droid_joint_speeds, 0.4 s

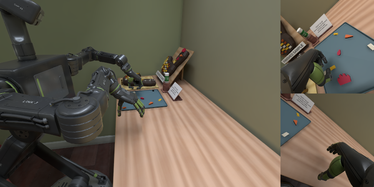R joints 88 10 -88 115 52 -94 91, 400 71 87, -1 0 -100, 98 20 -1, 88, tips 15 -5 124, 21 98 125, 4 98 126, -12 99 122, -28 99 105. L joints 81 99 -86 124 67 -64 46, 362 439 55, -13 -2 -99, -96 -25 13, 9, tips 18 -30 106, 18 -64 108, 6 -43 74, -10 -40 66, -22 -39 59. Torso joints 344. Base. Camera 538 -524 461, -13 90 -41, 99 13 -4

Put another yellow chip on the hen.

[0.00, 0.00, 0.00, 0.00, 0.00, 0.00, 0.00, 0.08, 0.000, 0.000, 0.000, 0.000, 0.000, 0.000, 0.000, 0.000, 0.000, 0.000, 0.000, 0.000, 0.000, 0.000, 0.000, -0.09, 0.01, -0.09, 0.00, -0.12, 0.18, 0.03, 0.90, 0.000, 0.000, 0.000, 0.000, 0.000, 0.000, 0.000, 0.000, 0.000, 0.000, 0.000, 0.000, 0.000, 0.000, 0.000, 0.000, 0.000, 0.000, 0.000]
